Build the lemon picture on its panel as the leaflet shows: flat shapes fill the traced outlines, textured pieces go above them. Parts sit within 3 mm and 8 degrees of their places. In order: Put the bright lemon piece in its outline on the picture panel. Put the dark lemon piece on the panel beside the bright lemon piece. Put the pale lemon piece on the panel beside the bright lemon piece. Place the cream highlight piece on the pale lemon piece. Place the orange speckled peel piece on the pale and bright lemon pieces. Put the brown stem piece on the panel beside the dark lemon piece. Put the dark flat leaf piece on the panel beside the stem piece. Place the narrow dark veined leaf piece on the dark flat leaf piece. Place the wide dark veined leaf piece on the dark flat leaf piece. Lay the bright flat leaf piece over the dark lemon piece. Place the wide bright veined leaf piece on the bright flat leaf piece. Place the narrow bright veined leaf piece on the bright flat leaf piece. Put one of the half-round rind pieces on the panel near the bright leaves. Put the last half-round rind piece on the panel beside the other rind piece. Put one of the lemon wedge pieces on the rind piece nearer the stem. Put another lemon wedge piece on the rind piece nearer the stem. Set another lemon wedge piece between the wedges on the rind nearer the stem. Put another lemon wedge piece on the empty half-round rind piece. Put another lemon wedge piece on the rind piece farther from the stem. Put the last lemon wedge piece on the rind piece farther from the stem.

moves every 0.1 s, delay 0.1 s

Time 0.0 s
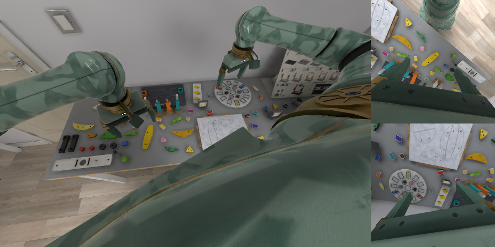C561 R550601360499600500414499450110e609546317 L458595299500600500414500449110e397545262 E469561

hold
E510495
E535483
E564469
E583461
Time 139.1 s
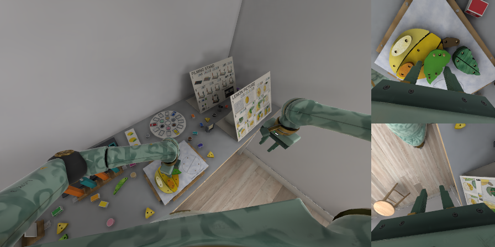C550 R589622318500600500452500588032e634549265 L483661307500600500533500594053e419586281 E492550

hold
hold
L500496500
L500491500
L497485498500502500500
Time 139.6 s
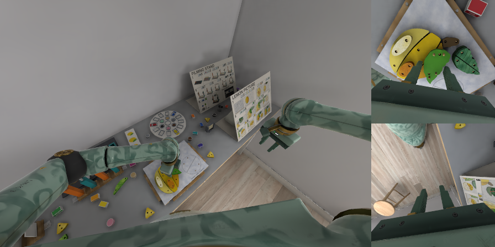C550 R589622318500600500452500588032e634549265 L483659307500600500534500594053e418585282 E492550

L491481496500507500500
L480478493500515500500
L467475488500525500500
L458478485500532500500
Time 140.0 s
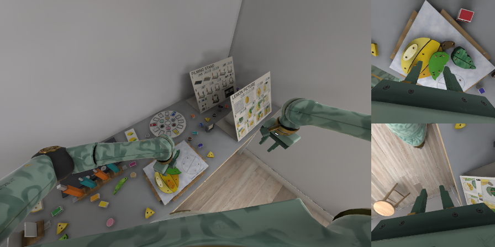C550 R589622318500600500452500588032e634549265 L475650304500600501553499585053e408580281 E492550

L454486483499535500500
L453494482499536500500
L453498482499537501500
L453499482499537501500
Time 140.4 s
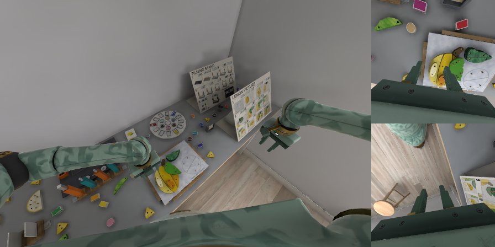C550 R589622318500600500452500588032e634549265 L455646296500600500589500546053e390574272 E492550

L453500483500536500500
L453502482500536500500
L453503483499536500500
L456505484499534500500
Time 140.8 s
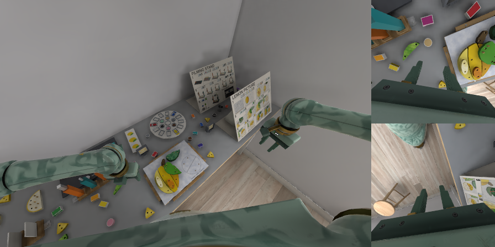C550 R589622318500600500452500588032e634549265 L438647290500600501600500501053e379569261 E492550

L461508485500531500500
L469510488500525500500
L478510492500517500500
L488509496500510500500
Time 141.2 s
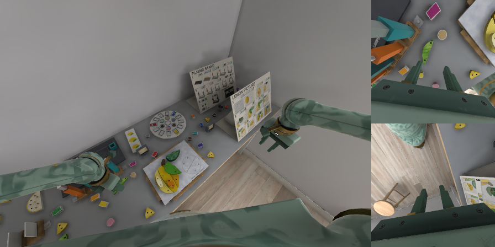C550 R589622318500600500452500588032e634549265 L423650285500600500592500461053e371564248 E492550

L495508498
L499506499
L500504500
hold
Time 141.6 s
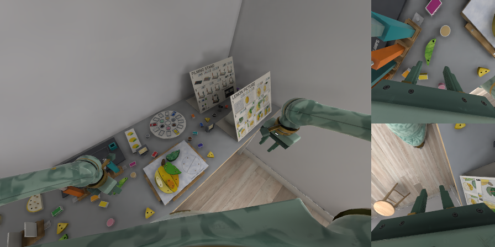C550 R589622318500600500452500588032e634549265 L420653284500600500590500456053e370564246 E492550

hold
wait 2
L499506503500500500505
L498514506
L498520506
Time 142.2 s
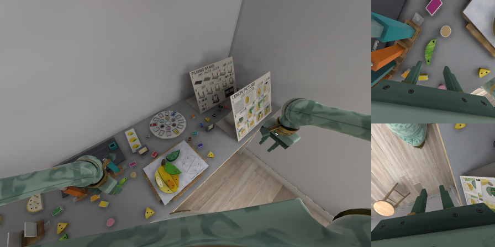C550 R589622318500600500452500588032e634549265 L420655285500600500590500456058e371565247 E492550

L498521505
L499518503
L500515501
L500510500
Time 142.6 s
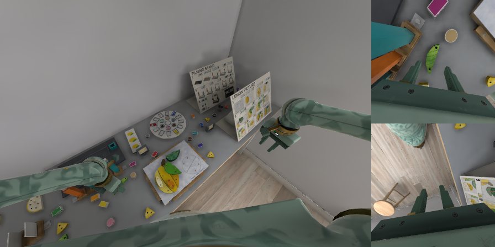C550 R589622318500600500452500588032e634549265 L419664287500600500590500456058e374570249 E492550

L500505500
L500502499
hold
hold
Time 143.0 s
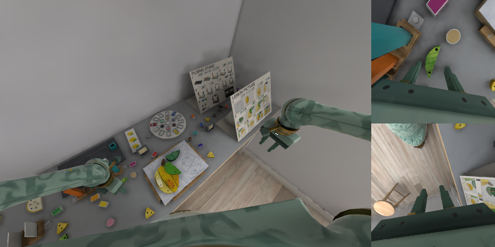C550 R589622318500600500452500588032e634549265 L419666287500600500590500456058e374570249 E492550

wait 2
L500500500500500500460
L500500500500500500460
L500499500500500500460
L500499500500500500484
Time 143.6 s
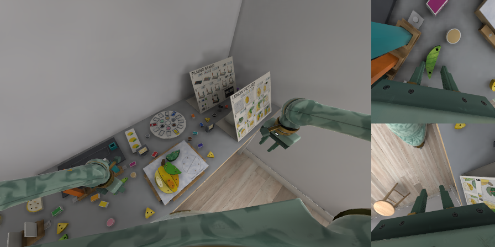C550 R589622318500600500452500588032e634549265 L419666287500600500590500456021e374570249 E492550

hold
hold
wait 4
L500497499
L500491499
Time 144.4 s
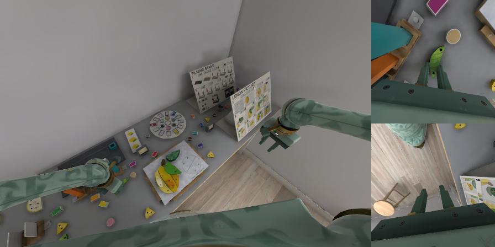C550 R589622318500600500452500588032e634549265 L419666287500600500590500456020e374570249 E492550

L502484501500498500500
L506478502500495500500
L516471505500487500500
L530463508500477500500
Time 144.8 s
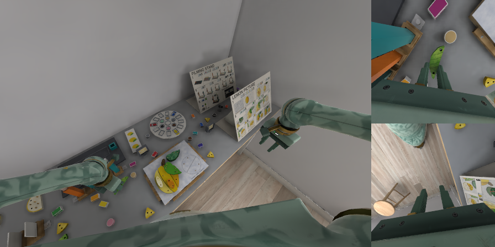C550 R589622318500600500452500588032e634549265 L421658287500600500592500461020e373567249 E492550

L541464511500469501500
L547475512499463501500
L550487513499461500500
L551494513500460500500
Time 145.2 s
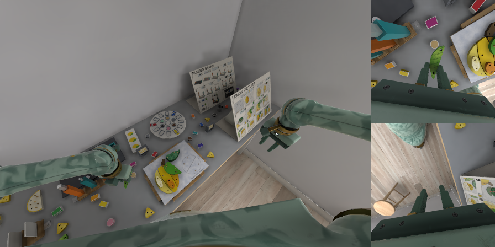C550 R589622318500600500452500588032e634549265 L436646291500600500600500501020e377568258 E492550

L551497513500460500500
L551498513501460500500
L550500512501461500500
L550502512500461500500
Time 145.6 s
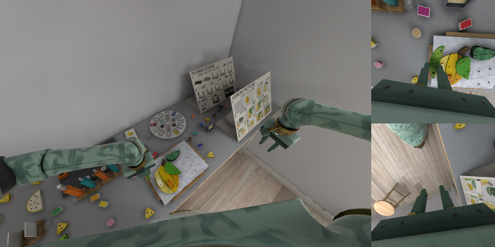C550 R589622318500600500452500588032e634549265 L460645298500600500579500562020e397576276 E492550

L548506512500462500500
L543510511501466500500
L534512508501473500500
L522512505501482499500
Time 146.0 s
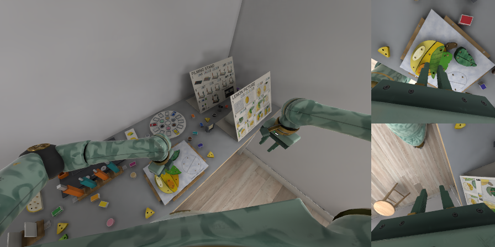C550 R589622318500600500452500588032e634549265 L480648302499600500538501593020e414580283 E492550

L512510503501490499500
L504508501
L501506500500499500500
L500504500
